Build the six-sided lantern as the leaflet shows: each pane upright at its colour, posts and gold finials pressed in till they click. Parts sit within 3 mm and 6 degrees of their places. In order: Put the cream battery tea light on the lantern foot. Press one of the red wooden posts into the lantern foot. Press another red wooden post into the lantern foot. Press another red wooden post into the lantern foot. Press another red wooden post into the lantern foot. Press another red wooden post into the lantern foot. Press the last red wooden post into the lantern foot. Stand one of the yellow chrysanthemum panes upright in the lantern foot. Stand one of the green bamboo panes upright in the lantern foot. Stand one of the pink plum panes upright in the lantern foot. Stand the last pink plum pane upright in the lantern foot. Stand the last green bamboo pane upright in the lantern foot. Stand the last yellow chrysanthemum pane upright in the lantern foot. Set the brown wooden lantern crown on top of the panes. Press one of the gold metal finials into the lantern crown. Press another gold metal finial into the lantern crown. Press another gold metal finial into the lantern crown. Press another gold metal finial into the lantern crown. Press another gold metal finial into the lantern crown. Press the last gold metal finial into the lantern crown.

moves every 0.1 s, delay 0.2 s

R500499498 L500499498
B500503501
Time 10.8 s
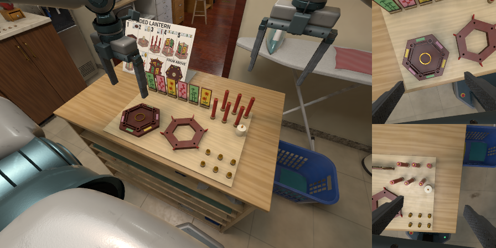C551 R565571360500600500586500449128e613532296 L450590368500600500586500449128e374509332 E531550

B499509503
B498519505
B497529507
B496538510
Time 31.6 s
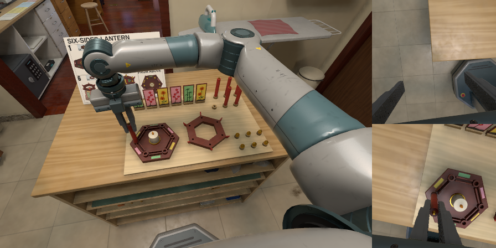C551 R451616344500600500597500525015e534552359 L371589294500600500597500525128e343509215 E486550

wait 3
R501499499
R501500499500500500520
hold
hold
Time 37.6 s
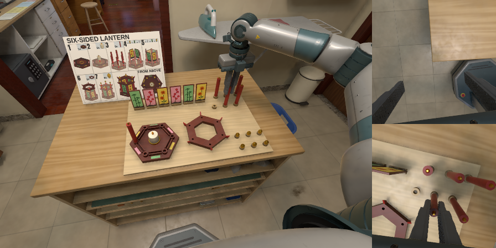C551 R547620400500600500597500525016e613555346 L371589294500600500597500525128e342509214 E486550

R494470491
R487472482
R476478468
R466483458
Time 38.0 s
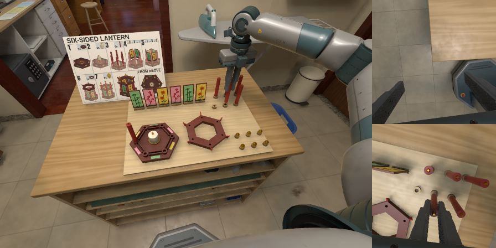C551 R546612399500600500597500525015e613552346 L371589294500600500597500525128e342509214 E486550

R459488451
R456491449
R454494450
R452496451
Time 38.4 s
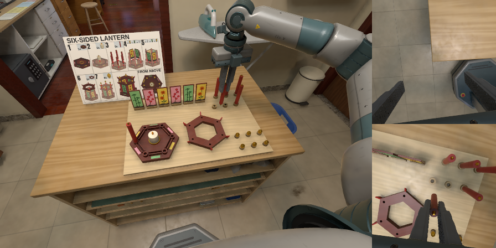C551 R535607385501600501597499525015e610550348 L371589294500600500597500525128e342509215 E486550

R451497452e467498516
R450498453e462497517
R449499454e459496517
R449500455
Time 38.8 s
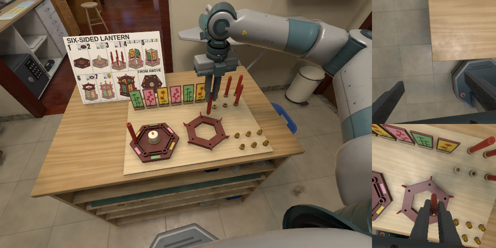C551 R519606369501600500597499525015e599550353 L371589294500600500597500525128e342509215 E486550

R448500456500500501500
R447501457
R446502458
R445503460
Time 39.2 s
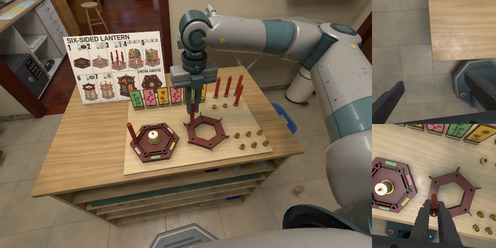C551 R503606356501600500597499525015e587549358 L371589294500600500597500525128e343509215 E486550

R444504462
R444505463
R446506466
R450507470
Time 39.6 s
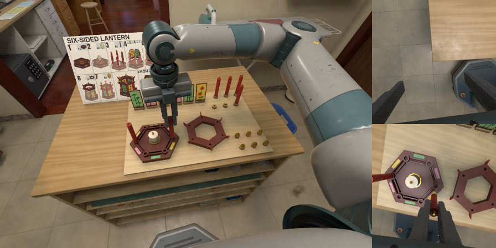C551 R482607341501600500597499525015e560549362 L371589294500600500597500525128e343509215 E486550

R459507477
R470508483
R483505490
hold
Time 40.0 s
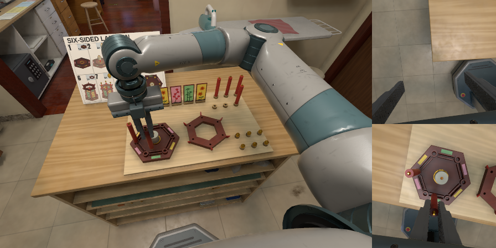C551 R466610331501600500597499525015e543551361 L371589294500600500597500525128e343509215 E486550

hold
hold
hold
hold
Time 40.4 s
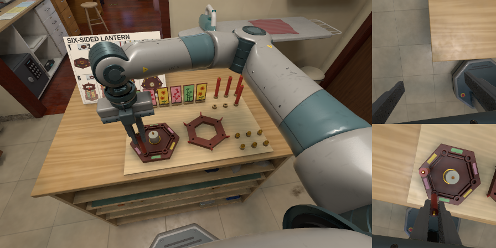C551 R462611330500600500597500525015e541552361 L371589294500600500597500525128e343509215 E486550

hold
R502499500
hold
hold
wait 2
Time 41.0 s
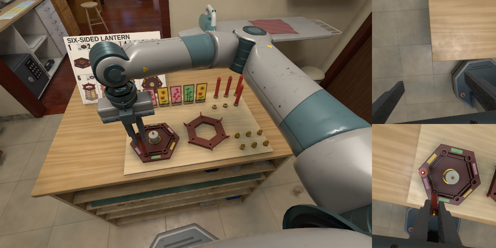C551 R462611330500600500597500525015e541552361 L371589294500600500597500525128e343509215 E486550

R502502500
R502504500
R502508500
R501511500
R501513499
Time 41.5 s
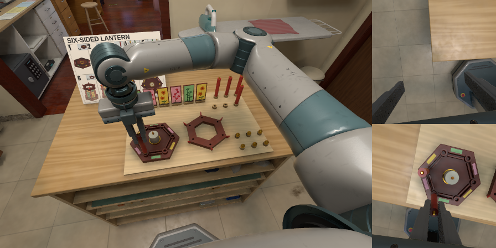C551 R463612330500600500597500525015e541552361 L371589294500600500597500525128e343509215 E486550

R501513499
R502509499
hold
R502501499
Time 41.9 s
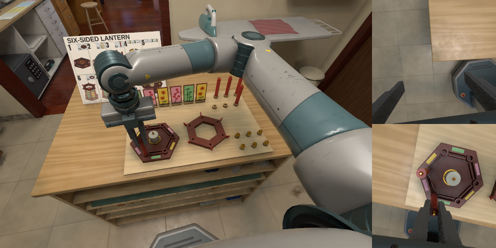C551 R462616330500600500597500525015e541555361 L371589294500600500597500525128e343509215 E486550

R502497499
R502496499
hold
hold
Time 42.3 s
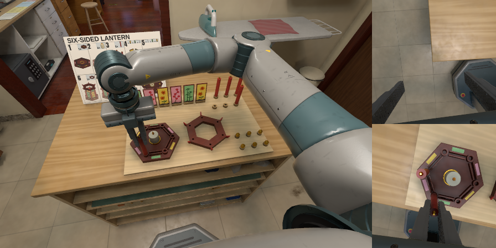C551 R462616330500600500597500525015e542555361 L371589294500600500597500525128e343509215 E486550

hold
hold
hold
R501497499500500500520
hold
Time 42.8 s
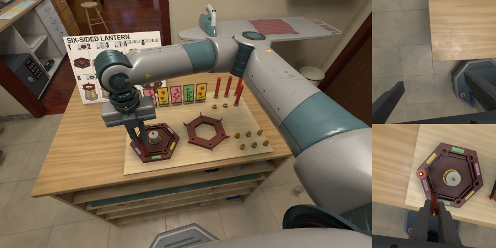C551 R463616330500600500597500525015e542555360 L371589294500600500597500525128e343509214 E486550

hold
hold
R501491500e499492500
R502474500e498481501
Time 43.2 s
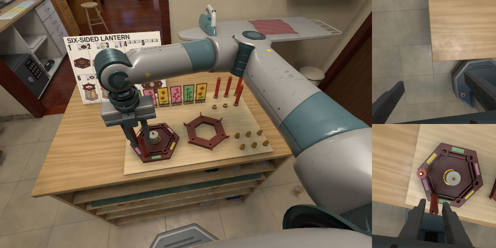C551 R463615330500600500597500525035e542554361 L371589294500600500597500525128e343509215 E486550

R506459505e503471500
R514452512
R524455525
R534463536
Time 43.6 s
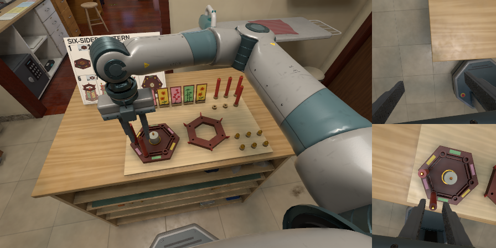C551 R463607331500600500597500525035e542549361 L371589294500600500597500525128e343509215 E486550

R541474545
R545483549e551485499
R547490551e553484497
R547494551e551487495
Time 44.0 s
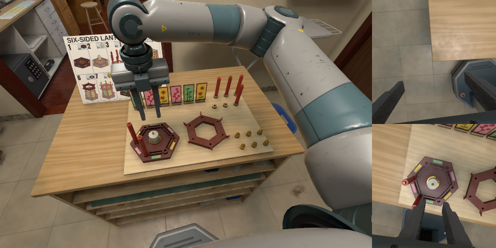C551 R476594345499600499597501525035e559541361 L371588294500600500597500525128e343509215 E486550

R547498551
R547501551
R547503552
R548505552
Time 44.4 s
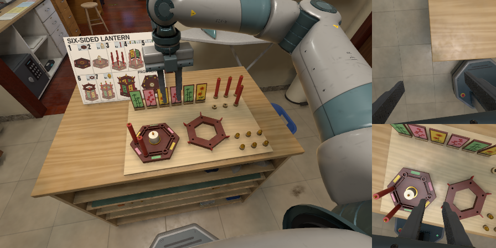C551 R491593363500600499597501525035e576539360 L371589294500600500597500525128e343509215 E486550

R548507552
R547508551
R547510551
R547511551
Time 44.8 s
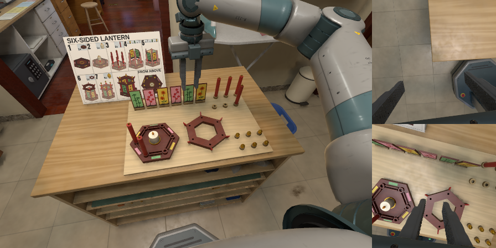C551 R507595381499600499597501525035e588542357 L371589294500600500597500525128e342509214 E486550

R547513551e518504494
R546514551e514505495
R545515549
R543516547
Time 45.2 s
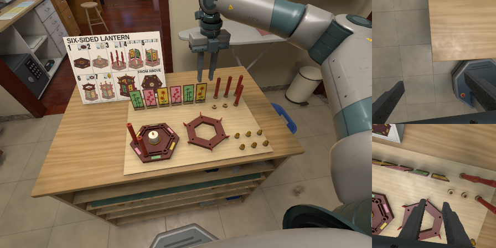C551 R523600399500600499597501525035e594544355 L371589294500600500597500525128e342509214 E486550

R537517541
R529516532
R519512520
R510507510
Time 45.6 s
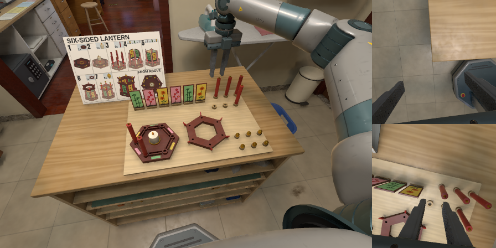C551 R534605412499600499597501525035e596546354 L371589294500600500597500525128e342509214 E486550

hold
hold
hold
hold
hold
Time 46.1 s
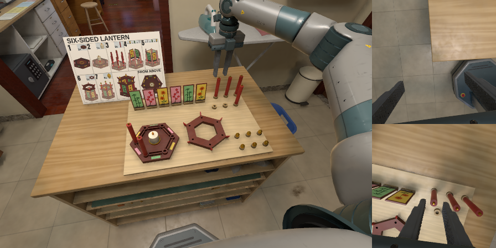C551 R538607416500600500597500525035e596548354 L371589294500600500597500525128e342509214 E486550

R500499499
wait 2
R500513499
R500526499
R501535498
R501532499
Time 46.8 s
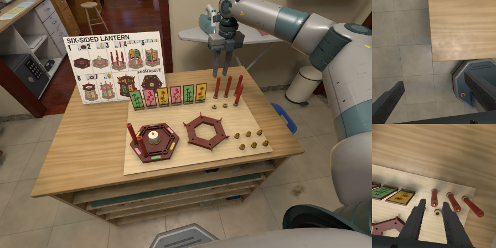C551 R538611416500600500597500525035e596549354 L371589294500600500597500525128e342509214 E486550

R501521499
hold
hold
R501499499501500500464
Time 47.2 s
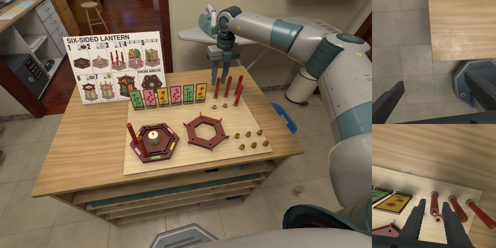C551 R537620416500600500597500525035e596554354 L371589294500600500597500525128e342509214 E486550

hold
hold
hold
R501497499
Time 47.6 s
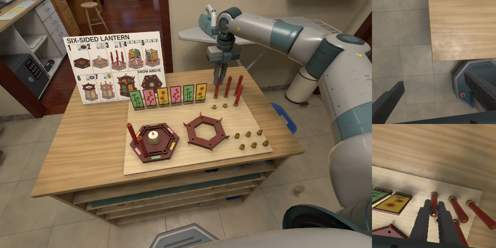C551 R538620416500600500597500525016e597554354 L371589294500600500597500525128e342509214 E486550

R501485499
R500472497
R495463488
R489463477
R479468463
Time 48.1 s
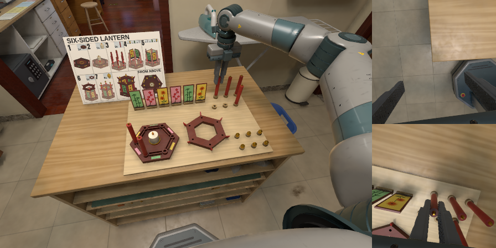C551 R538614416500600501597500525015e597551354 L371589294500600500597500525128e342509214 E486550

R471475453
R463483447
R458488446
R454494447e482495507
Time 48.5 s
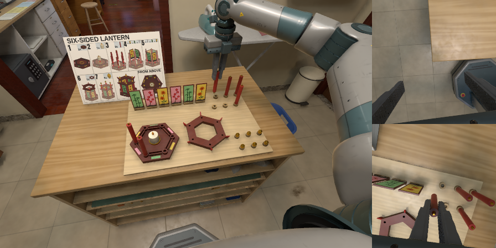C551 R530604404500600501597499525015e599547353 L371589294500600500597500525128e342509214 E486550

R451497449
R449500452
R446501455
R444502459
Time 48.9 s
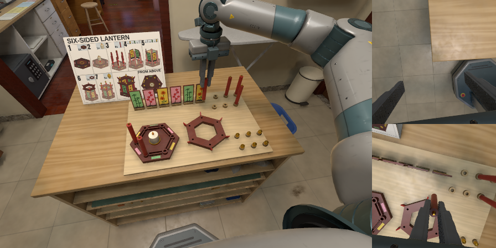C551 R517602389500600501597499525015e594545355 L371589294500600500597500525128e342509215 E486550

R442504462
R441506465
R439507468
R438508472e439503507
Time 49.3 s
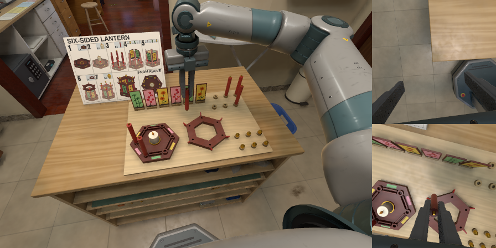C551 R495604373500600501597499525015e576546360 L371589294500600500597500525128e343509215 E486550

R437509476e438502504
R438510481
R442512485
R453511490
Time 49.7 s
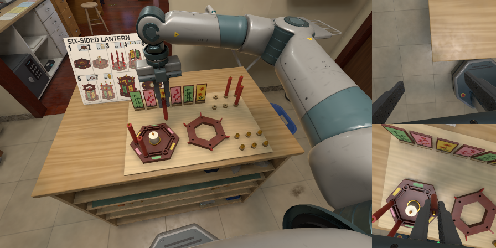C551 R474607364501600500597499525015e556547362 L371589294500600500597500525128e343509215 E486550

R466511494
R481507497
hold
hold
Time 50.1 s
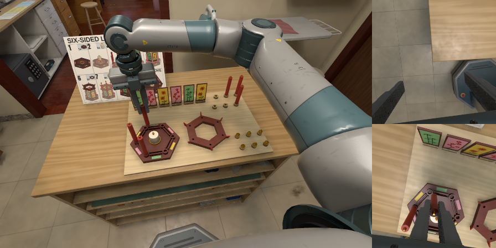C551 R458611360501600500597499525015e543548361 L371589294500600500597500525128e343509215 E486550

hold
hold
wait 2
R502499500
hold
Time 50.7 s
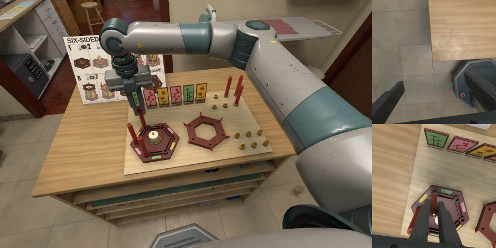C551 R457611360500600500597500525015e542549361 L371589294500600500597500525128e343509215 E486550

hold
R502501499
R502504499
R501508499
R501511499
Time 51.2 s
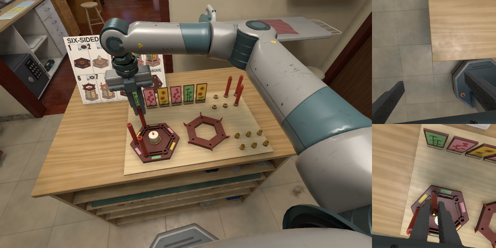C551 R457611361500600500597500525015e542549361 L371589294500600500597500525128e343509215 E486550

R501513499
R501513499
R502509499
hold
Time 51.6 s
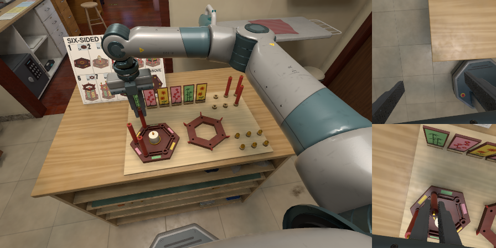C551 R457615361500600500597500525015e542551361 L371589294500600500597500525128e343509215 E486550

R502501499
R502497499
R502496499
hold
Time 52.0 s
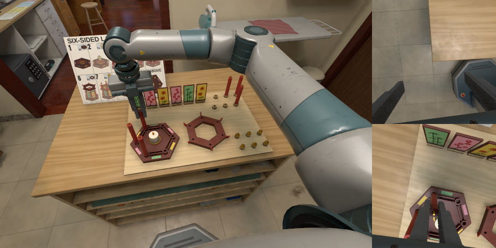C551 R457616361500600500597500525015e543551361 L371589294500600500597500525128e343509215 E486550

hold
hold
hold
hold
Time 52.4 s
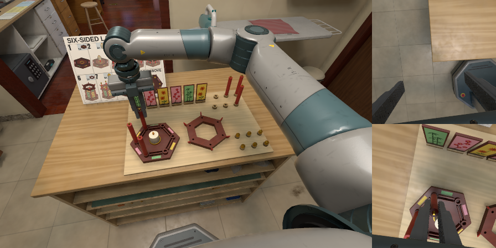C551 R457616361500600500597500525015e543551361 L371589294500600500597500525128e343509214 E486550

R501497499500500500520
hold
hold
R501500499
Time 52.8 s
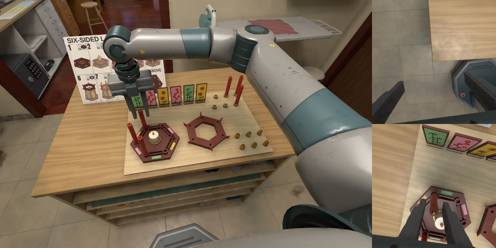C551 R457615361500600501597500525035e543551361 L371589294500600500597500525128e343509215 E486550

R501491499
R502475499
R508459502
R518452505
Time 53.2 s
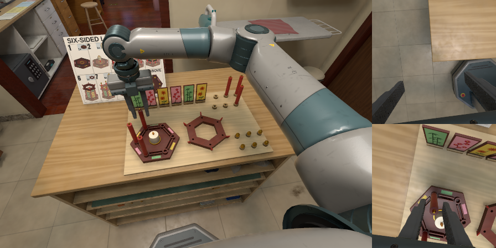C551 R457614361500600501597500525035e543551361 L371589294500600500597500525128e343509215 E486550

R532455511
R546463517
R556474521
R562482524
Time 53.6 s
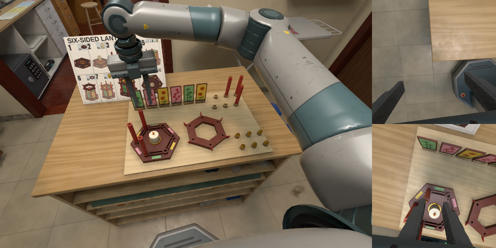C551 R464599363500600501597500525035e547543361 L371589294500600500597500525128e343509215 E486550

R564489524
R565494524
R565498524
R565501525e554502490
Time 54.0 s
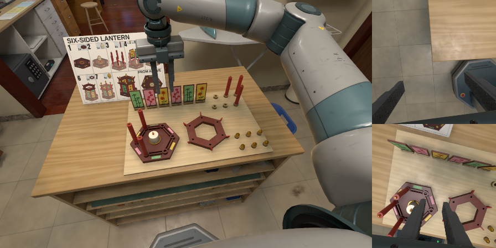C551 R486593372499600501597501525035e570540360 L371589294500600500597500525128e343509214 E486550

R565504525
R565505525
R565507524
R565508524
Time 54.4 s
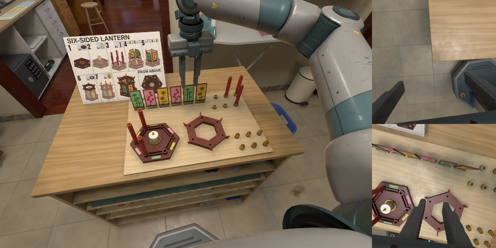C551 R505594380499600501597501525035e584541358 L371589294500600500597500525128e343509214 E486550

R564510524
R564511524500500499500
R564513524
R564514524
